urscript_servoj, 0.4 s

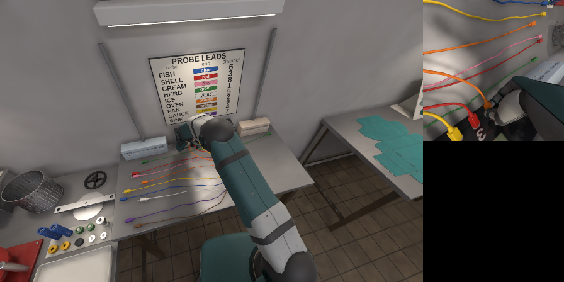R joints -30 59 75 19 -96, 671 306 899, 66 -32 -69, -23 78 -58, 0, tips 17 39 124, 16 60 126, 7 45 63. Torso joints 710. Base. Head 0 48. Camera 16 173 1661, 67 -1 -74, -1 -100 0
servoj([-0.5150, 1.0340, 1.3124, 0.3368, -1.6815])
rq_move(255)
set_thumb([0.017, 0.039, 0.124])
set_index([0.016, 0.060, 0.126])
set_middle([0.007, 0.045, 0.063])
set_torso([0.710])
set_base([0.000, 0.000, 0.0000])
set_head([-0.0086, 0.8391])

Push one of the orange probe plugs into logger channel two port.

servoj([-0.5060, 1.0545, 1.2674, 0.3514, -1.6879])
set_thumb([0.019, 0.070, 0.108])
set_index([0.022, 0.025, 0.107])
set_base([0.000, 0.000, -0.0001])
set_head([-0.0086, 0.8373])
